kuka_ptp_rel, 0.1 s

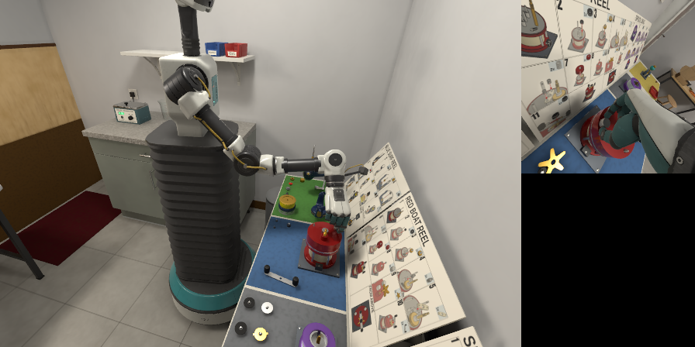R joints 36 3 61 -34 -91 78, 558 -365 137, 0 0 -100, 13 -99 0, 11, tips 14 29 124, 16 64 125, 7 45 62, -10 42 56, -22 41 51. Torso joints 425. Base. Camera 334 -1015 712, -6 86 -51, 100 8 2

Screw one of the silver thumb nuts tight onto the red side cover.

PTP_REL {A1 -2.66, A2 1.61, A3 4.83, A4 5.15, A5 3.54, A6 -10.29}
GRIP(11.2)
